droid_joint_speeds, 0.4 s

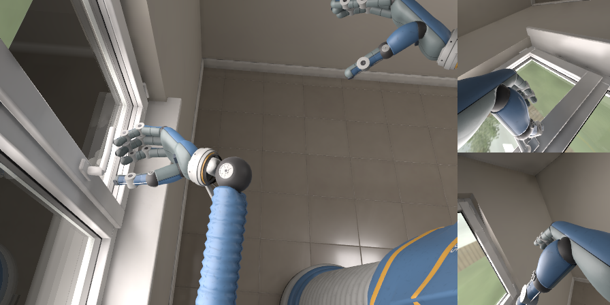R joints 146 43 50 136 33 59 -13, 672 -95 1664, 59 64 -49, 80 -53 27, 154, tips 26 -17 196, 37 167 199, 7 168 200, -22 168 194. L joints 62 50 122 106 11 78 148, 839 495 1440, 50 85 -17, -76 53 38, 60, tips 26 -32 198, 37 -118 200, 7 -118 199, -25 -122 193. Torso joints 615. Camera 393 572 2264, 33 -34 -88, -66 -75 4

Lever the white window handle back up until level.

[0.00, 0.00, 0.00, 0.00, 0.00, 0.00, 0.00, 0.00, 0.000, 0.000, 0.000, 0.000, 0.000, 0.000, 0.000, 0.000, 0.000, 0.000, 0.000, 0.000, -0.03, -0.09, -0.11, 0.41, -0.10, 0.53, -0.03, 0.61, 0.000, 0.000, 0.000, 0.000, 0.000, 0.000, 0.000, 0.000, 0.000, 0.003, 0.005, 0.002, 0.000]
